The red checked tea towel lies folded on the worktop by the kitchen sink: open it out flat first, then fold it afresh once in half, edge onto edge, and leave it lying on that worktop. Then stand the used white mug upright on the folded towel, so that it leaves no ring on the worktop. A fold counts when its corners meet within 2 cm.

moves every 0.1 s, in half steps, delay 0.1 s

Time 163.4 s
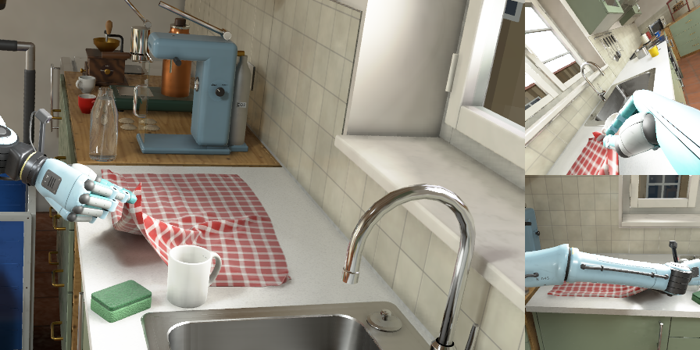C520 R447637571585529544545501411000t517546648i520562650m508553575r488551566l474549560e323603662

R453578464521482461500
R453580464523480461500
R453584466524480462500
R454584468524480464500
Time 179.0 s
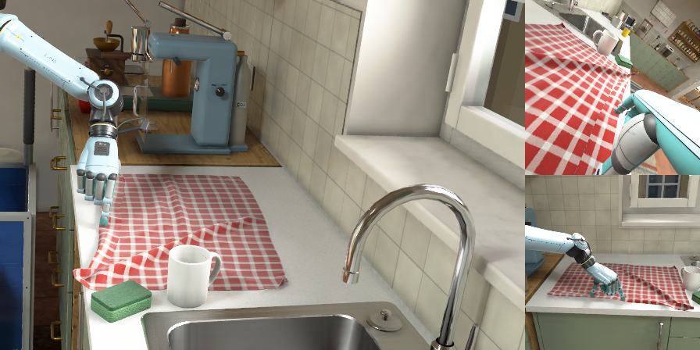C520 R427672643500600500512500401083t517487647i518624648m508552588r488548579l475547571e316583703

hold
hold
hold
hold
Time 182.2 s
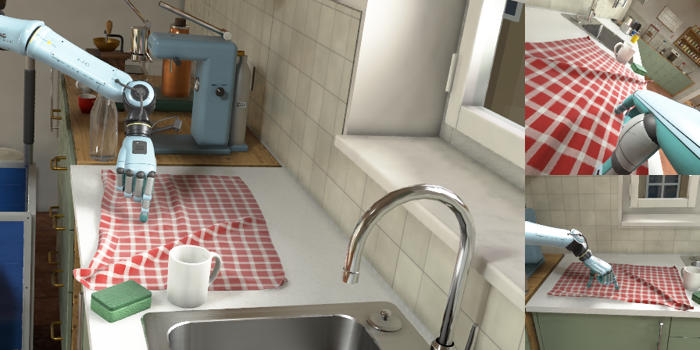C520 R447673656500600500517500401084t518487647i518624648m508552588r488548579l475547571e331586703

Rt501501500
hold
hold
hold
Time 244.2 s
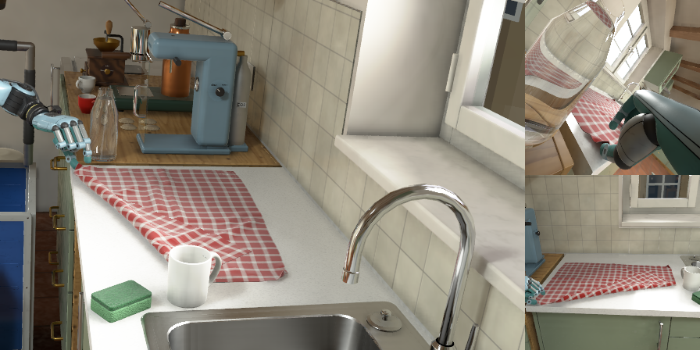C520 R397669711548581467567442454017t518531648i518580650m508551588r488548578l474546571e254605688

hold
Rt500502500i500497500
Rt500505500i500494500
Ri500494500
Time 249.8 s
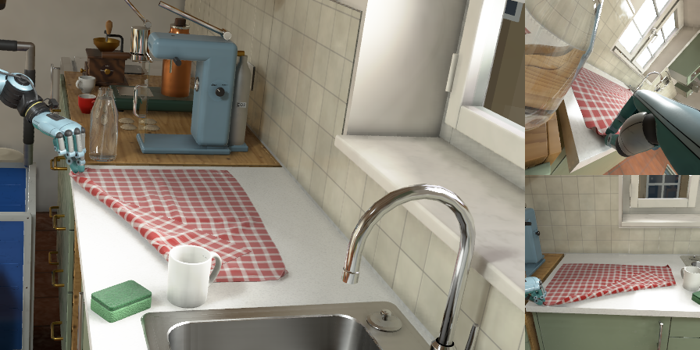C520 R396672707533593482582463456000t516550647i520562650m508554574r488551567l474550561e246601697

R472472511496502492500
R465468515493504489500
R462470518492506487500
R463472519492506487500
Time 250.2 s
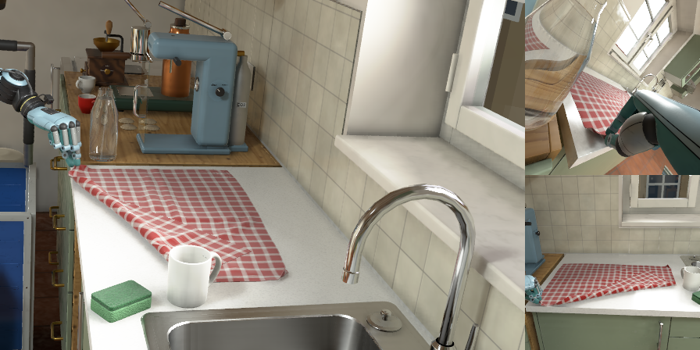C520 R392667708536591480580458456000t516549648i520562650m508554574r488551567l474550561e243603692

R472482513495504490500
hold
R493498502
hold
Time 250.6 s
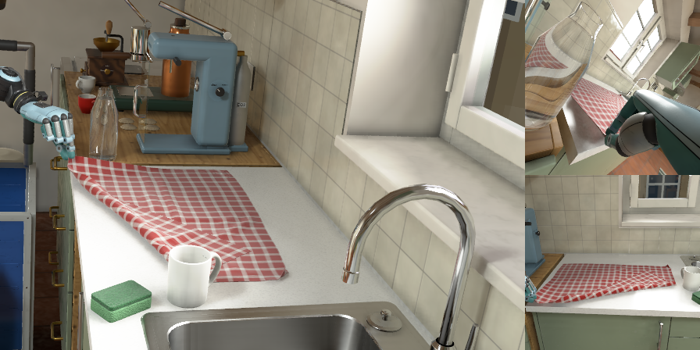C520 R389664710541588476576453456000t516549648i520562650m508554574r488551567l474550561e242606684

hold
hold
hold
hold
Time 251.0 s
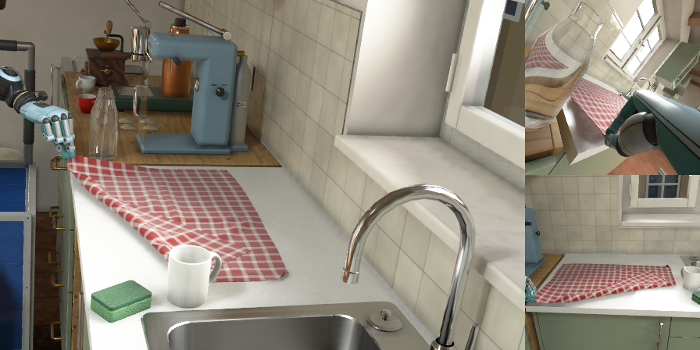C520 R389664710541588476576453456000t516549648i520562650m508554574r488551567l474550561e242606684

R514484497502492505500
R532466495503484510500
R548448492506476513500
R557440491505472515500
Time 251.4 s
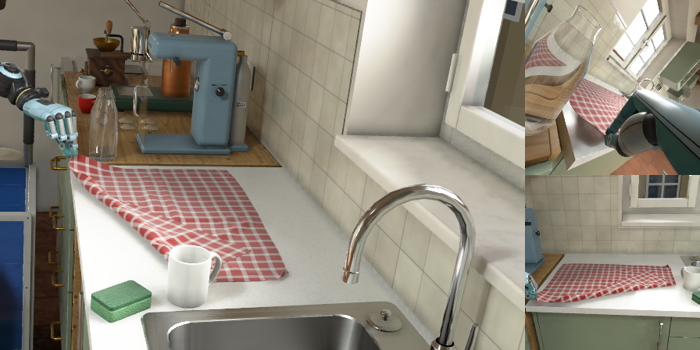C520 R393660710538590480581457460000t516549648i520562650m508554574r488551567l474550561e241603690

R559438490508470513500
R563436491507470515500
R563440491505468515500
R562442493505466517500
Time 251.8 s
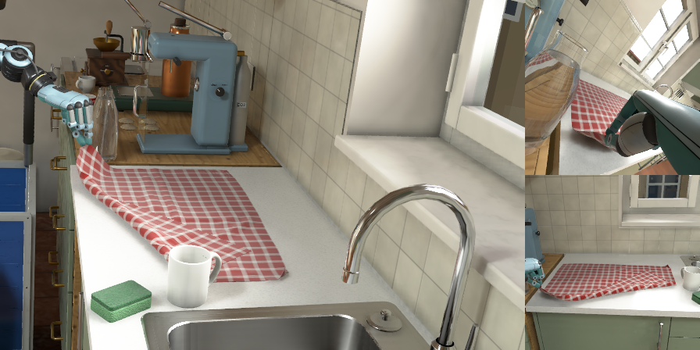C520 R402651709531594490590467473000t515550647i520562650m508554574r488551567l474550561e245592704

R562444493502464518500
R564446493503464520500
R570450496503462522500
R572454501503460522500
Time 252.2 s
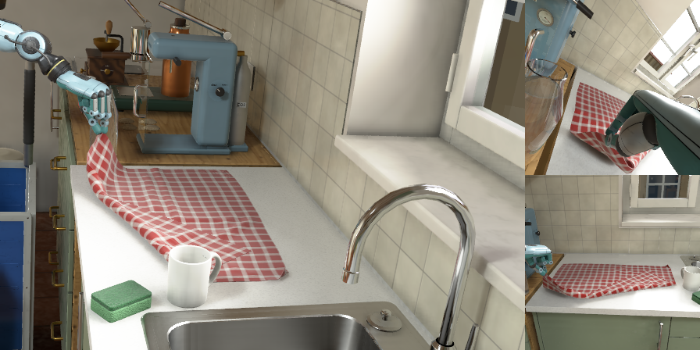C520 R412642709522598497597478491000t515550647i520562650m508554574r488551567l474550561e258582711

R579458505503456522500
R585462512500456519500
R592470516498454518500
R596478522496454518500
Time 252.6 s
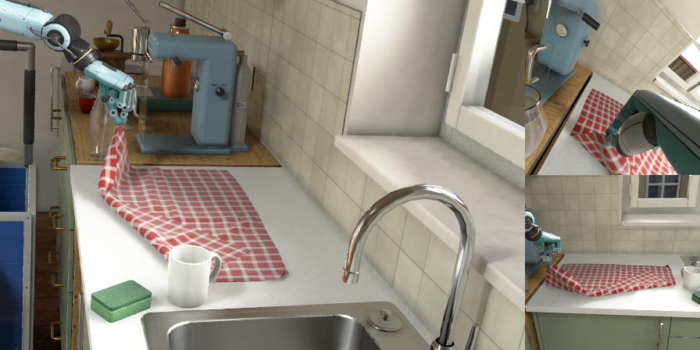C520 R426635710510599500598490515000t515550647i520562650m508554574r488551567l474550561e279576712

R597486527496454518500
R598494529498456518500
R597504531496456518500
R600514534494456517500
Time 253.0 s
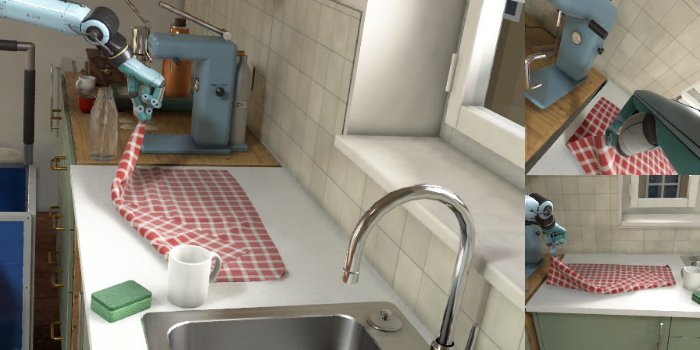C520 R441633715500600499592501539000t515550647i520561650m508554574r488551567l474550561e303575709

R599528538492456516500
R600540541490458516500
R597548544491458514500
R594554545491460514500
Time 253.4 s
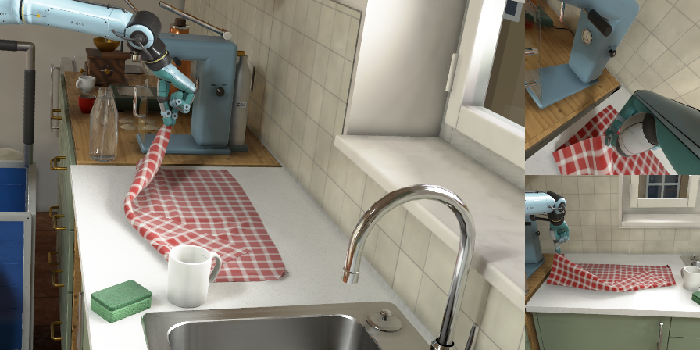C520 R458638721491599492579512560000t514550647i520561650m508554574r488551567l474550561e329580708

R588558545491462514500
R581558542491464512500
R571558539490470509500
R564556536491476507500
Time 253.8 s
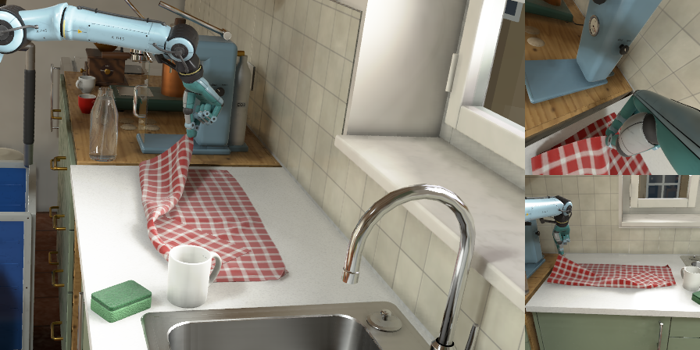C520 R471647728486598484564521574000t514550647i520561649m508554574r488551567l474550561e351589710

R558554534492482505500
R554554532494484506500
R552556532494484504500
R552556532494484504500
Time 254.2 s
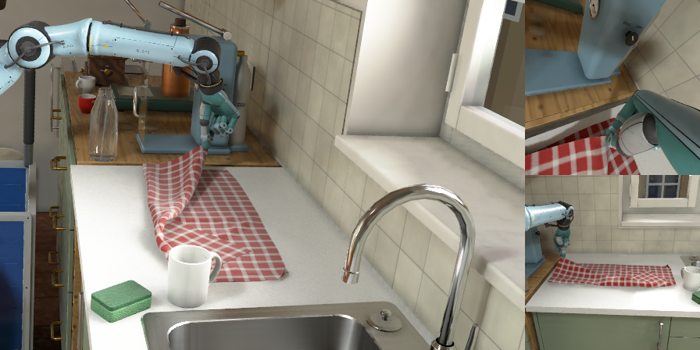C520 R480655732485597479556526578000t514550647i520561650m508554574r488551567l474550561e361595712

R547552530492486504500
R541546528494488504500
R527534518495492502500
hold
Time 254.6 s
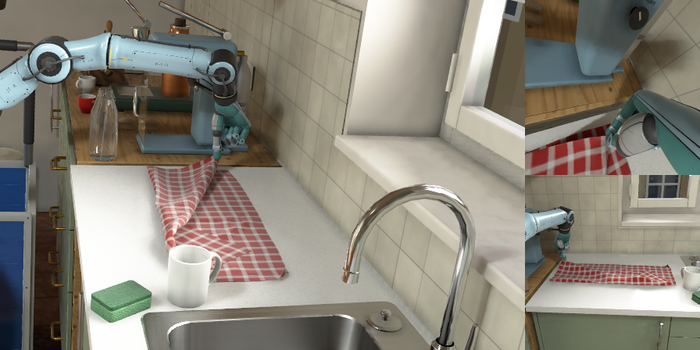C520 R488664737484595474549531582000t514550647i520561649m508554574r488551567l474550561e375605716

R503506503
hold
hold
hold
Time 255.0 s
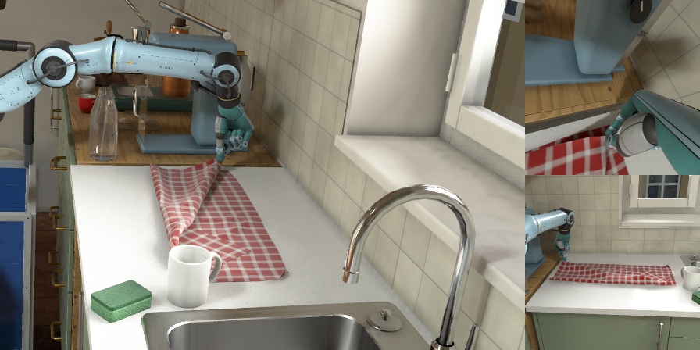C520 R489664738484595473548531582000t514550647i520561649m508554574r488551567l474550561e376606716

hold
hold
R502508505
R509516512497500501500
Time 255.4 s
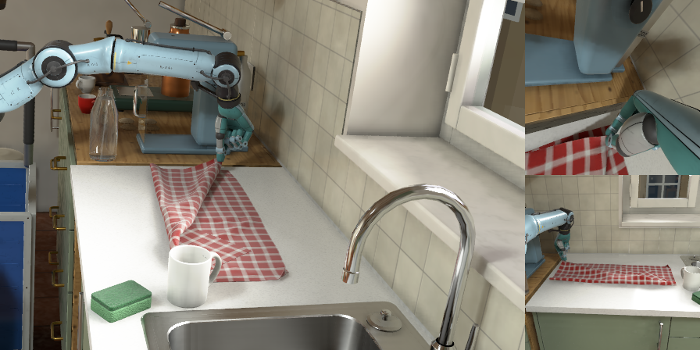C520 R489664738484595473548531582000t514550647i520561649m508554574r488551567l474550561e376606716

R515522516
R517524517497500503500
R515524516497500503500
R515524516
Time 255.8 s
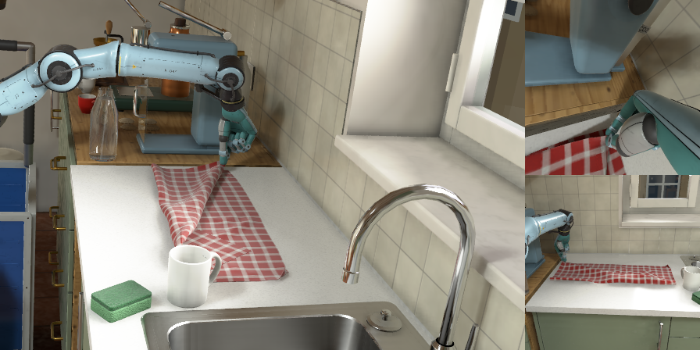C520 R492667740483595472548533582000t514550647i520561650m508554574r488551567l474550561e378609718

R509516512497500501500
hold
hold
hold
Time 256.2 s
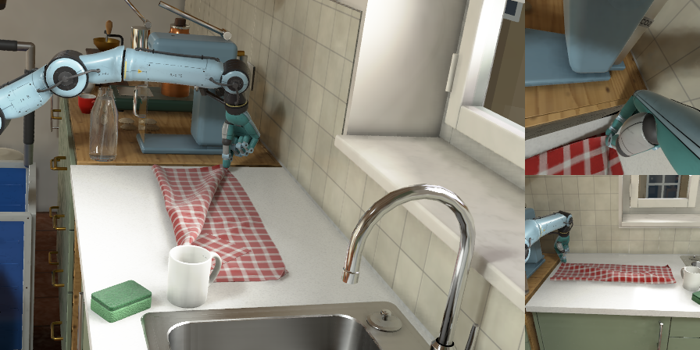C520 R494670742482594471548534581000t514550647i520561650m508554574r488551567l474550561e382612719

hold
hold
hold
Rt504507498i501491497m500499501r500500501l500500501
